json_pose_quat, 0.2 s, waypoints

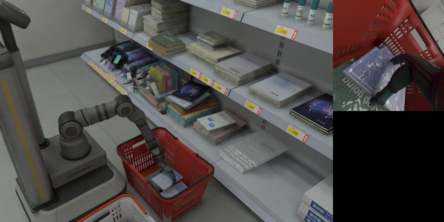R 454 -233 116, -4 -5 -100, 9 -100 5, 81, tips 13 -19 99, 18 94 102, 3 94 103. Base. Camera -286 -1175 1378, 51 65 -56, 79 -61 0
{"arm": {"position": [0.454, -0.233, 0.116], "rotation": [0.024, 0.999, 0.044, -0.021], "gripper": 0.081, "thumb": [0.013, -0.019, 0.099], "index": [0.018, 0.094, 0.102], "middle": [0.003, 0.094, 0.103]}, "base": [0.000, 0.000, 0.000]}

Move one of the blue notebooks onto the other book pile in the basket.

{"arm": {"position": [0.449, -0.287, 0.118], "rotation": [0.030, 0.999, 0.017, -0.009], "thumb": [0.014, 0.005, 0.105], "index": [0.018, 0.076, 0.107], "middle": [0.003, 0.083, 0.105]}}
